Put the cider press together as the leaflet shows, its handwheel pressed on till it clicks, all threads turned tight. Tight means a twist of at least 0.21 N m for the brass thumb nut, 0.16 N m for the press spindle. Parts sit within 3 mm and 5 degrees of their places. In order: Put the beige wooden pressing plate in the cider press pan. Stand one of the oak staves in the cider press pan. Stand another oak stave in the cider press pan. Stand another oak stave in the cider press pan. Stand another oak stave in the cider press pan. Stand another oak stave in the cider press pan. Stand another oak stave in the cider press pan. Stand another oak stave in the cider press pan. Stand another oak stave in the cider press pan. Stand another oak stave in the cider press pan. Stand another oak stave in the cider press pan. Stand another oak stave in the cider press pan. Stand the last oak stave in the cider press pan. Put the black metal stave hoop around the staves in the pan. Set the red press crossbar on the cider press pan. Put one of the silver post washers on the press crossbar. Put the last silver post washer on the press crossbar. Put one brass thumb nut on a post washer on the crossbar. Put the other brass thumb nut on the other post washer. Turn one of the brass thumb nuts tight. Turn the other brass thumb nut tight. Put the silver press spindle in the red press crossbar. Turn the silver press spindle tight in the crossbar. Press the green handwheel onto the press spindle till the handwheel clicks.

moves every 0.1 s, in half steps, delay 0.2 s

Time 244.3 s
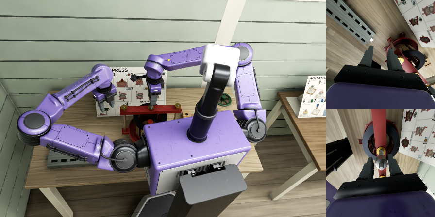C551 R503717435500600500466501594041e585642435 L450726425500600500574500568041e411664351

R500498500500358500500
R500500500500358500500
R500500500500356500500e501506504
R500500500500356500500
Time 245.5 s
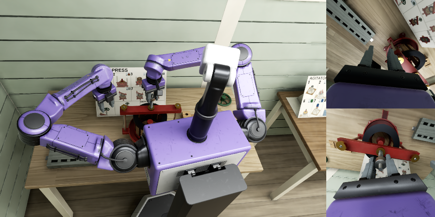C551 R503717435500600500412500453031e585646438 L450726425500600500574500568041e411664351

R500500500500506500500
R500500500500542500500
R500500500500586500500
R501500499500620500500e497490494
R501500499500636500500
R501500499500640500500
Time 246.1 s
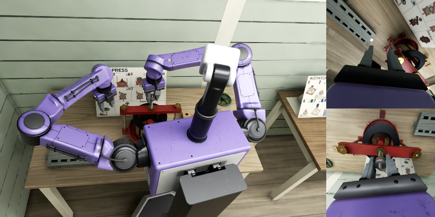C551 R503717435500600500405500469031e585645438 L450726425500600500574500568041e411664351

R503500500500642500500
R503500500500642500500
R503500500500642500500e499488490
R504500499500642500500
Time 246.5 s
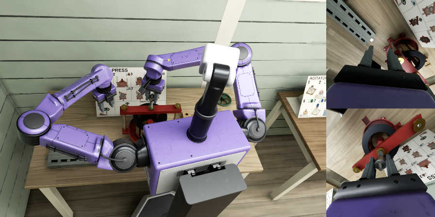C551 R503717435500600500410500543031e585644437 L450727425500600500574500568041e411663351

R504500499500642500500
R504500499500642500500
R504500499500642500500
R506500497500642500500e496484487
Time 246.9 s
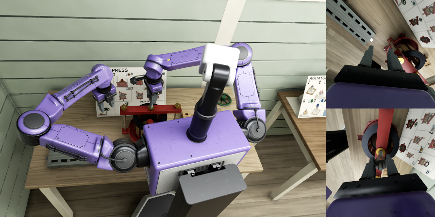C551 R503717435500600500466500594031e584643436 L450727425500600500574500568041e411664351

R504500496500642500500
R504500496500642500500
R504500496500640500500
R504500496499642499500
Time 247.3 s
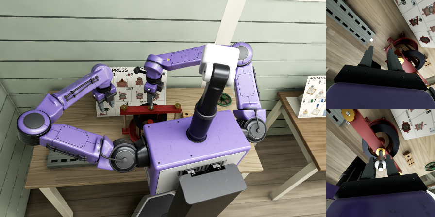C551 R503718436500600500542500591031e584641434 L450727425500600500574500568041e411664351

R503500494499642499500e495482483
R503500494500642500500
R503500494500642500500
R503500494500642500500
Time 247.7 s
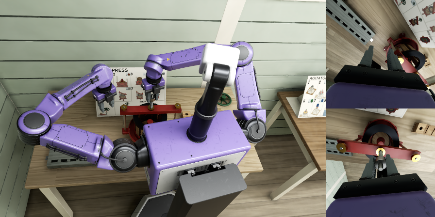C551 R503718436500600500594500535031e583638432 L450727425500600499574500568041e411664351

R503500494500642500500
R502500493500642500500e491478476
R500500494500640500500
R500500494500640500500
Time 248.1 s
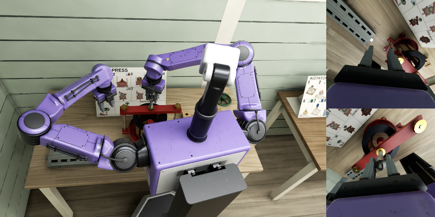C551 R503718436500600500591500459031e582636429 L450727425500600499574500568041e411664351

R500500494500642500500
R499500496500642500500e486476467
R499500496500636500500
R500498497500602500500
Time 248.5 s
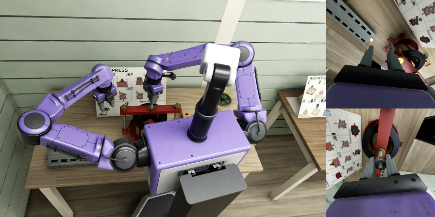C551 R503718436500600500537500407031e581632425 L450726425500600499574500568041e411664351

hold
hold
hold
hold
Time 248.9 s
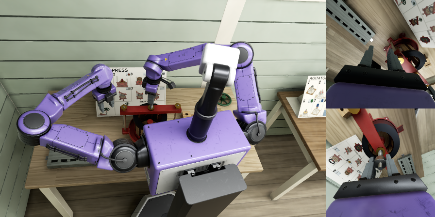C551 R503718435500600500479500402032e579630421 L450727425500600499574500568041e411664351

hold
R503498497500502500510
hold
hold
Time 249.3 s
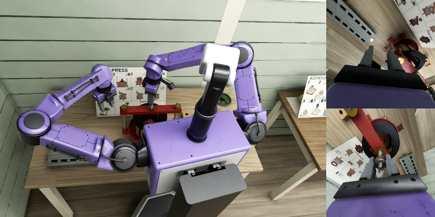C551 R503718435500600500475500403031e579629421 L450727425500600500574500568041e411664351

hold
R500486500
R499462501
R506434503500498500505
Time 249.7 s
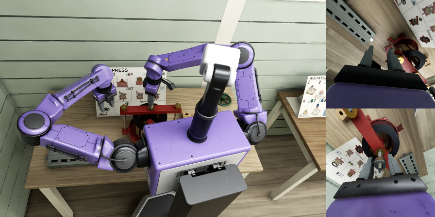C551 R503718435500600500475500403041e579629421 L450726425500600500574500568041e411664351

R517412509500494500500
R541426524499490499500
R572462546499482499500
R596508564499478499500
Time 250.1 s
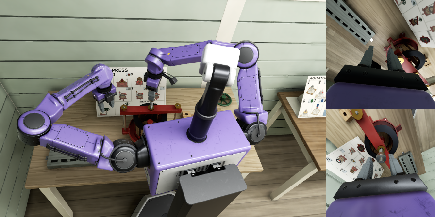C551 R504708436500600500476500403046e581627419 L450726425500600500574500568041e411664351

R610542573500476500500
R610560573500474500500e581516529
R610568570500474500500e574520527
R609572568500474500500
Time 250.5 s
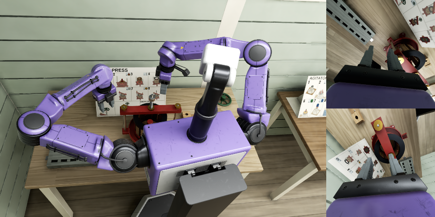C551 R519708446500600500487500401046e593626421 L450726425500600500574500568041e411664351

R608572567500474500500
R607574570501474499500
R609572571501474499500
R609572571500474497500
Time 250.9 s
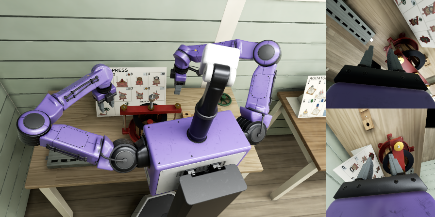C551 R536719457499600500502500400046e605630426 L450726425500600500574500568041e411664351

R609572568500474497500
R607572570501474499500
R607572570501474499500
R607572570501476499500
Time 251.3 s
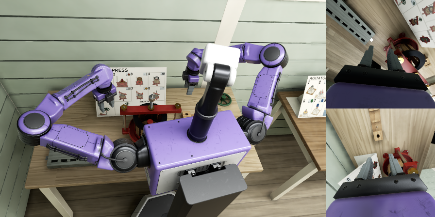C551 R553731468500600500517500401046e616636430 L450726425500600500574500568041e411664351

R607572570500476500500
R607572570500474500500
R609572571501474499500
R610572570501474499500
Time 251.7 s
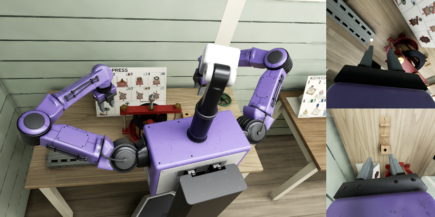C551 R570742480500600499530500405046e624644433 L450726425500600500574500568041e411664351

R609572571501474499500
R609572571501474499500
R607572570501476499500
R607572570501476499500
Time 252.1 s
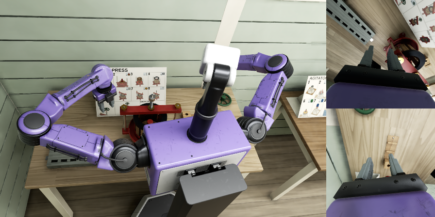C551 R587754491500600499544499410046e630653435 L450726425500600500574500568041e411664351

R607574570501476501500
R605574570501474501500
R605576570503474500500
R602576569501474499500
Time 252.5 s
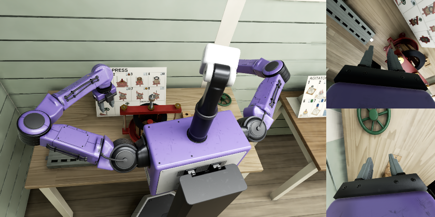C551 R604766502500600499556499417046e633663438 L450726425500600500574500568041e411664351

R598580565503474500500
R580576554503478500500
R554570538503486500500
R527552521503492500500
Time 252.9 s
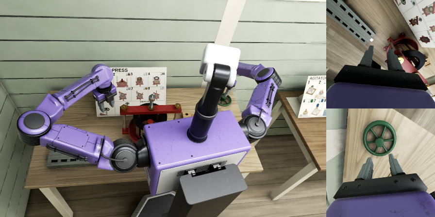C551 R620778513500600499567499426046e631677442 L450726425500600500574500568041e411664351

R509530510
hold
hold
hold
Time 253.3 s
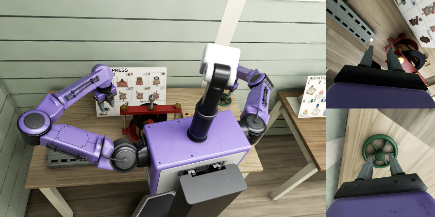C551 R626787516500600500571500429046e628688444 L450726425500600500574500568041e411664351

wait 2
R499518501
R497536500
R497550500
R496548501
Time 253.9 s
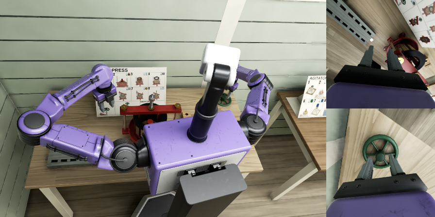C551 R626787517500600500571500429046e627688445 L450726425500600500574500568041e411663351

R499534501
hold
hold
hold
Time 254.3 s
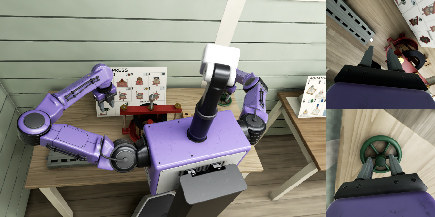C551 R625794517500600500571500429046e624695445 L450726425500600500574500568041e411663351

hold
R500500500500500500460
R500500500500500500460
R500500500500500500460
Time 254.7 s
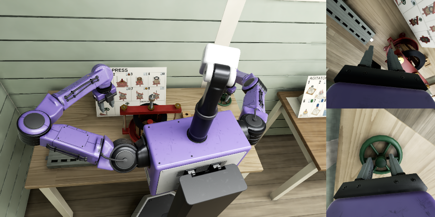C551 R625795517500600500571500429046e624696445 L450726425500600500574500568041e411663351

R500500500500500500490
R500484500500500500490
R499458499500500500490
R488426492
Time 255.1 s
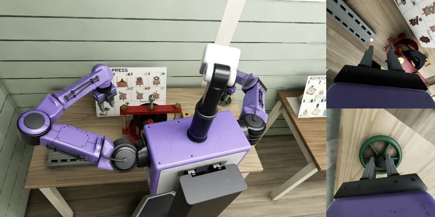C551 R625795517500600500571500429030e624696445 L450726425500600500574500568041e411663351

R467398479e540394488 Le500502500
R445384461e539380483
R427384450
R416390441
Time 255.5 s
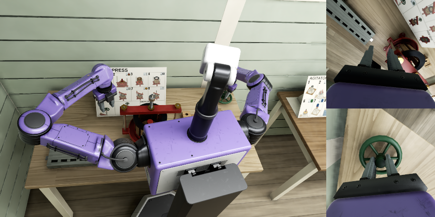C551 R624787516500600500571500429030e628687444 L450726425500600499574500568041e411664351

R408398438
R405402435
R401406433
R400408432
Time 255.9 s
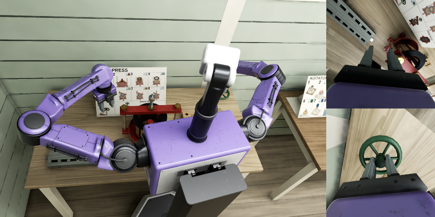C551 R611769508500600501571500429030e633669440 L450726425500600499574500568041e411664351

R397410432
R397412432
R397414432
R397414432
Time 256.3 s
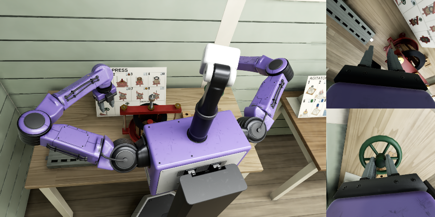C551 R596755497500600501571500429030e634657435 L450726425500600499574500568041e411664351

R395416430
R394416429e464444481
R394418429e460446483
R394418429e455448484
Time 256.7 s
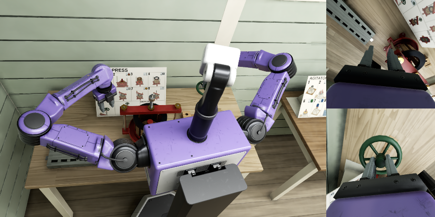C551 R580742487500600500571500429030e631648432 L450726425500600499574500568041e411664351

R393420427e454454485
R391420429e451456485
R391422429e447460484
R391422429e443462485
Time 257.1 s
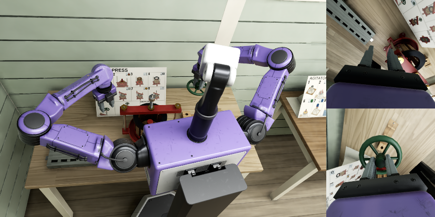C551 R563729476500600500571500429030e624640429 L450726425500600499574500568041e411664351

R390424427e438464483
R390424427e436466483
R390426427e431468481
R389428426e429470481
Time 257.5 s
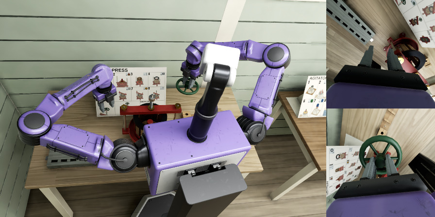C551 R546717464500600500571500429030e615633427 L450726425500600499574500568041e411664351

R389432426e424472480
R387436424
R386440423
R386454423
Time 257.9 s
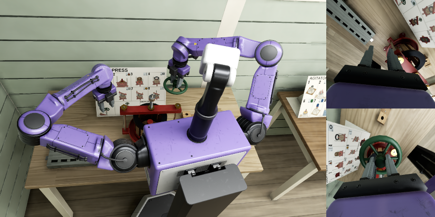C551 R529706453501600500571500429030e604628424 L450726425500600500574500568041e411664351

R389474426
R408502438
R438526459
R470536479
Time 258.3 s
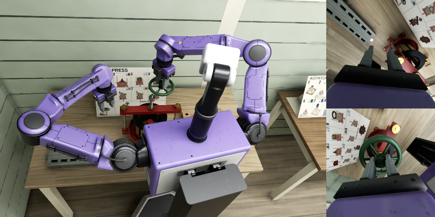C551 R511698441501600500571500429030e590626420 L450726425500600500574500568041e411664351

hold
R499512499
hold
hold
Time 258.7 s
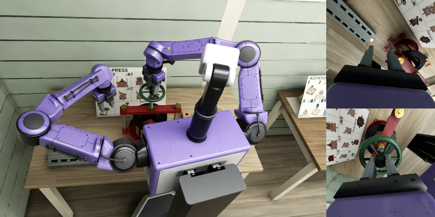C551 R503702435500600500571500430030e583628421 L450727425500600500574500568041e411664351

hold
R500504500
R501508499
R503518500
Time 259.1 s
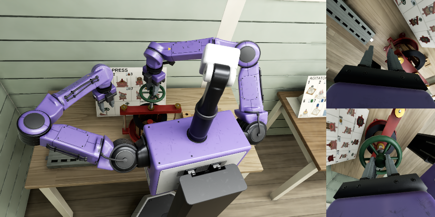C551 R503703435500600500571500430030e583628421 L450726425500600500574500568041e411664351

R501522499
R501518499
hold
hold
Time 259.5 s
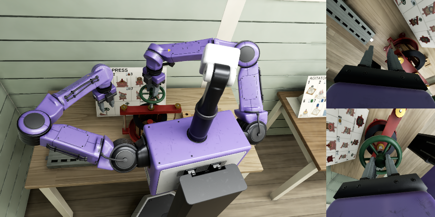C551 R503705435500600500571500430030e582628421 L450726425500600500574500568041e411664351

hold
hold
R500510500
R500522500
R500532500
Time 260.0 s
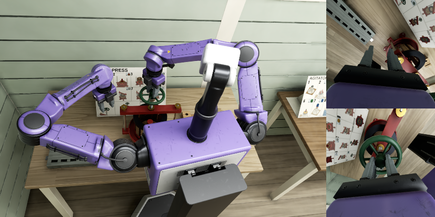C551 R503707435500600500571500430030e582629422 L450726425500600500574500568041e411664351

R501532499
R501530499
hold
hold
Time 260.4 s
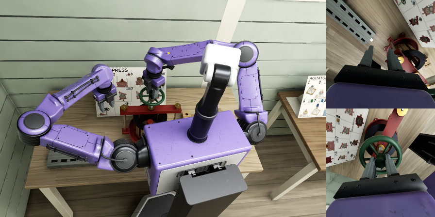C551 R503709435499600501571501429030e582629423 L450726425500600500574500568041e411664351

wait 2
R500506500
R500492500e500494492
R500488500e502492490
hold
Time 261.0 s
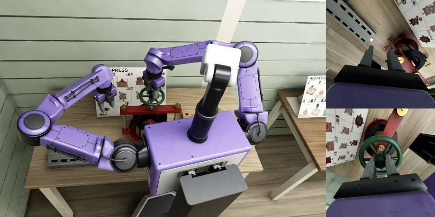C551 R503709435500600500571500429030e582630423 L450726425500600500574500568041e411664351

hold
hold
hold
R501490499500500500515
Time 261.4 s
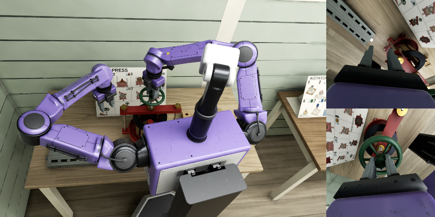C551 R503709435500600500571500429030e582629422 L450726425500600500574500568041e411664351

hold
hold
hold
R500500500
R500480500
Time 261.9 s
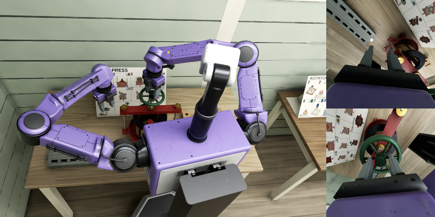C551 R503708435500600500571500429045e582629422 L450726425500600500574500568041e411664351

R503458503500500500535
R520440519
R542438540
R565452565
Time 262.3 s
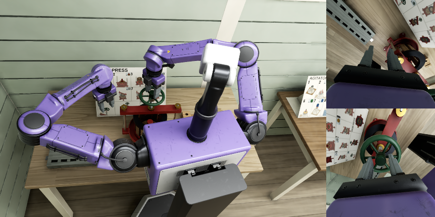C551 R503706435500600500571499429046e582628421 L450727425500600499574500568041e411664351

R580470581
R589486592
R592494592
R591496590
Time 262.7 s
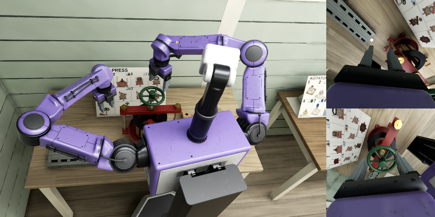C551 R511697444500600500571500429080e590627421 L450726425500600500574500568041e411664351

R586496584
R572498570
R554500553501500499500
R531500531
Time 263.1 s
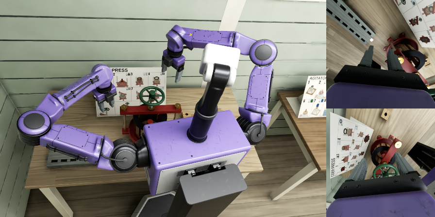C551 R525696458500600499571500429080e601628424 L450726425500600500574500568041e411664351

Re504498496
hold
hold
hold
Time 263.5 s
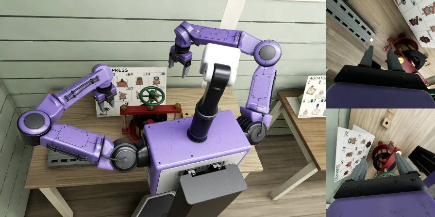C551 R532696465500600500571500429080e605629425 L450726425500600500574500568041e411664351

hold
R501500501
hold
hold
